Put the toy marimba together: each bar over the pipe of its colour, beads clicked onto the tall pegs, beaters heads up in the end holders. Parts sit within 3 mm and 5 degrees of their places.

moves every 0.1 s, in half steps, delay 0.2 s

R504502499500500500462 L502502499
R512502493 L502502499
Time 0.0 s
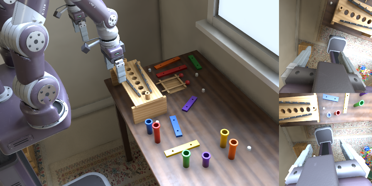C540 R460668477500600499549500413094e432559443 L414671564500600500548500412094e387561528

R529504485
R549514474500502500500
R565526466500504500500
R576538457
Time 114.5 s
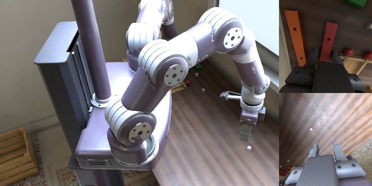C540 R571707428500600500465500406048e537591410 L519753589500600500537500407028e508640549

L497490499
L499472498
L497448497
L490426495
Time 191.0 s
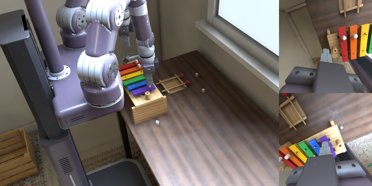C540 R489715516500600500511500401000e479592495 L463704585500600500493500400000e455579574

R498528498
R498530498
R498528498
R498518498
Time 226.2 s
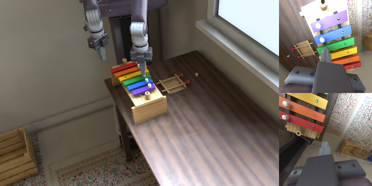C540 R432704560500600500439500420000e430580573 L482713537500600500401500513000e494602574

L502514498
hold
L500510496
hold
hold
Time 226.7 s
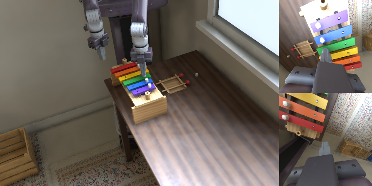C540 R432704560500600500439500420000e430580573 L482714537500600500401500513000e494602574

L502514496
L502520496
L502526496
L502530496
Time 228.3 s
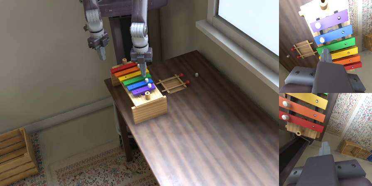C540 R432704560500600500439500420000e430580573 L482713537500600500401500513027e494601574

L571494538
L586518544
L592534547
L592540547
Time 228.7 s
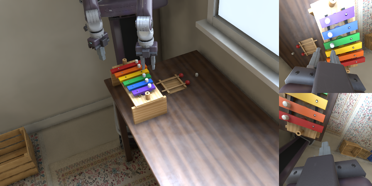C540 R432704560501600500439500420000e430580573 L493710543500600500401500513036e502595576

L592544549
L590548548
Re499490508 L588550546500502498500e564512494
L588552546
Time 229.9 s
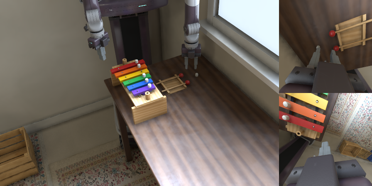C540 R433704560500600500439500420000e430580573 L546738572500600500401500514036e544614579

L512512497
hold
L503504494
hold
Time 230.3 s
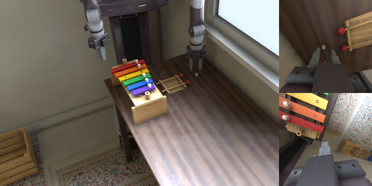C540 R433704560500600500439500420000e430580573 L550742574500600500401500514036e545617581

hold
hold
L504512498
L506522499
L508530499
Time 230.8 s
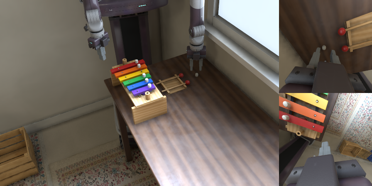C540 R432704560500600500439500420000e430580573 L550743574501600500401501514036e546618581

L510534499
L508536497
L504534498
L502526496
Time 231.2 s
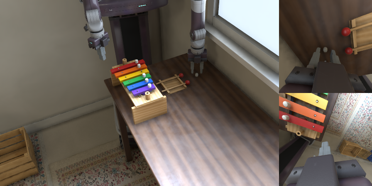C540 R433704560500600500439500420000e430580573 L552749575500600500401500514036e547624582

L502518496
L501512494
hold
L502504496
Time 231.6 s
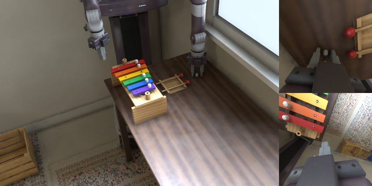C540 R433704560500600500439500420000e430580573 L552753575501600500401501514036e547628582

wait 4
L500504496500500500464
hold
hold
hold
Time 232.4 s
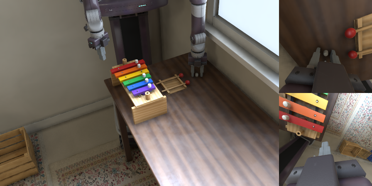C540 R433704560500600500439500420000e430580573 L552753575501600500401501514015e547628582

L501498494
L499482494
L495462495
L487438491
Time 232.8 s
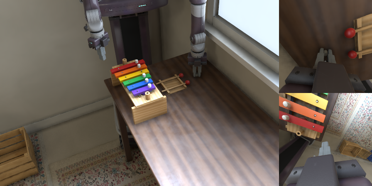C540 R433704560500600500439500420000e430580573 L552751575501600500401501514015e547626582

L476422487
Re497490510 L459418479e472406485
Re499490512 L441424475e457410477
Re500490514 L422438469502500502500e439424475
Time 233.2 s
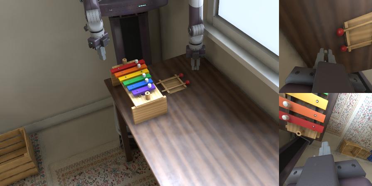C540 R433704560500600500439500420000e430580573 L547736572501600499401501514015e542611581

L409452464e423440481
Re499488508 L403460463e418450486
L403464461
L401466461
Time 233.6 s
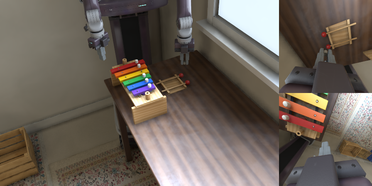C540 R432704560500600500439500420000e430580573 L529723565501600500401501514015e527599576

L400466457
L398468456
L398470456
L398472456
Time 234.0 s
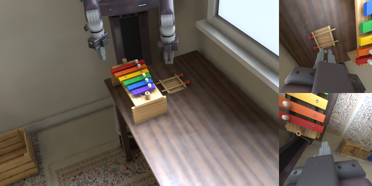C540 R432704560500600500439500420000e430580573 L509716558501600500401501514015e510593576

L402472455
L409478460
L419484463
L440492471
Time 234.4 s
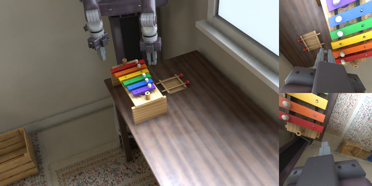C540 R432704560500600500439500420000e430580573 L488709550501600500401501514015e497592578

L459502479
L478510486
L493516493
L500516496
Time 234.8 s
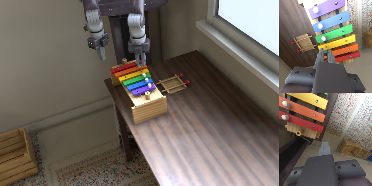C540 R432704560500600500439500420000e430580573 L479708546501600500401501514015e491594578

L502514498
hold
L502506498
hold
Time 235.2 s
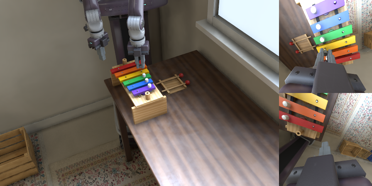C540 R432704560500600500439500420000e430580573 L479710546500600500401500514015e491595578

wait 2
L502516498
L502526500
L500526500
L500518498
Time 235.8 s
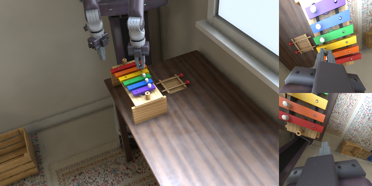C540 R432704560500600500439500420000e430580573 L479713546500600500401500514015e491597577

L502516498
L502516498
L502516498
L502520498
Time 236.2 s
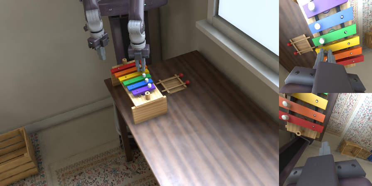C540 R432704560500600500439500420000e430580573 L479715546500600500401500514015e490599576

hold
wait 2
L502504496500500500510
L502500496500500500508
L500488498
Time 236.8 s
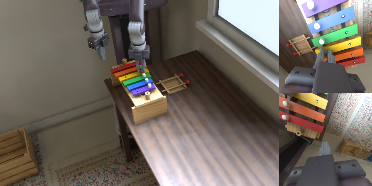C540 R432704560500600500439500420000e430580573 L479717547500600500401500514015e490600576

L500476498
L500482498
L502494498
hold
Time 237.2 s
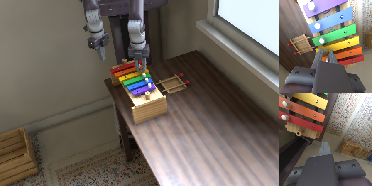C540 R432704560500600500439500420000e430580573 L479713546500600499401500514023e491597577

hold
hold
hold
L500504498500500500477
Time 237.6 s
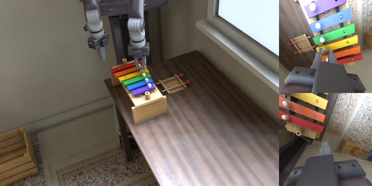C540 R432704560500600500439500420000e430580573 L479713547500600500401500514023e491597577

hold
hold
L502504496
hold
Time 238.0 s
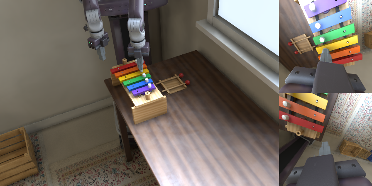C540 R432704560500600500439500420000e430580573 L479713547500600500401500514000e491597577

L502510496
L502514498
hold
hold
hold
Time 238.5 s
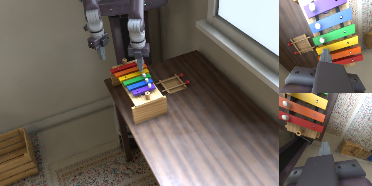C540 R432704560500600500439500420000e430580573 L479714547500600499401500514000e491598577

L502516498
L502522498
L502526498
L502532498
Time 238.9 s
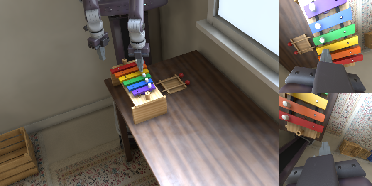C540 R432704560500600500439500420000e430580573 L479714546500600499401500514000e491598576

hold
hold
L502518498
L502508500
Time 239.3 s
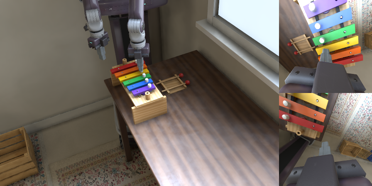C540 R432704560500600500439500420000e430580573 L479714547500600499401500514000e491598576

hold
L502506498
hold
hold
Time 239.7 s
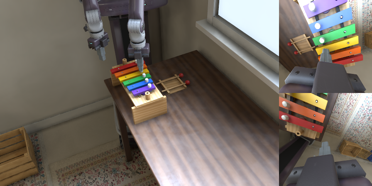C540 R432704560500600500439500420000e430580573 L479714547500600500401500514000e491598577

L502496498502500500530
L502486498
L504478498504490500500
L506476499508478499500
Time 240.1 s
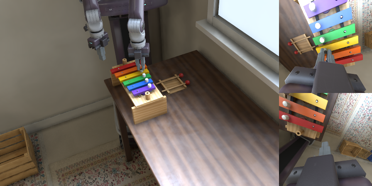C540 R432704560500600500439500420000e430580573 L479712547500600501401500514030e491597577

L516482502512470501500
L527490503514466500500
L532500502514462500500
L533508504514462502500
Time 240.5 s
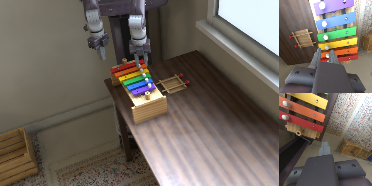C540 R432704560501600500439500420000e430580573 L482708548500600508400500495030e494594577

L531512504514464502500
L530514502515464504500
L528518501513464505500
L528520501513464505500
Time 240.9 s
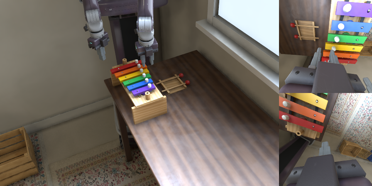C540 R432704560500600500439500420000e430580573 L488709549494598517405500468030e500597574

L526520501513462507500
L527522503511462507500
L526522501511464507500
L524524499511464509500
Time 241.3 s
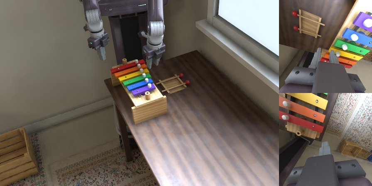C540 R432704560500600500439500420000e430580573 L494713550485596523417500444030e507601571

L524524499509462511500
L524524499509464511500
L524524497507464509500
L522526497507464509500
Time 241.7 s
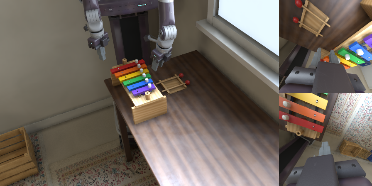C540 R432704560500600500439500420000e430580573 L499717551472593524435500424030e515606570

L522526497507462511500
L522526497506462513500
L522526495506464513500
L520526496505464511500
